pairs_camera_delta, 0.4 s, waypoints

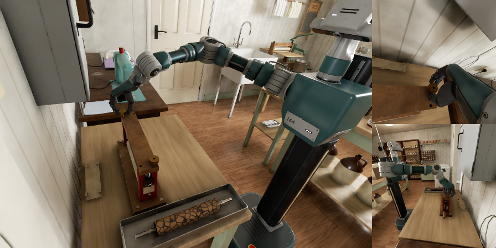R -257 -52 755, -10 83 54, -99 -10 -3, 23, tips 13 27 124, 24 64 125, 5 66 125, -10 43 56, -22 41 51. Base. Camera 1339, 10 -83 -55

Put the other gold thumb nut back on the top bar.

position x=+0 y=+1 z=+1 rotation rx=+0.9 ry=-3.2 rz=-2.0 grip=+15 thumb thumb_x=+1 thumb_y=-8 thumb_z=+0 index index_x=+0 index_y=+10 index_z=+0 middle middle_x=+0 middle_y=+9 middle_z=+0 ring ring_x=+0 ring_y=-1 ring_z=+2 little little_x=+0 little_y=-2 little_z=+2 | base forward=+0 left=+0 turn_left=+0.0
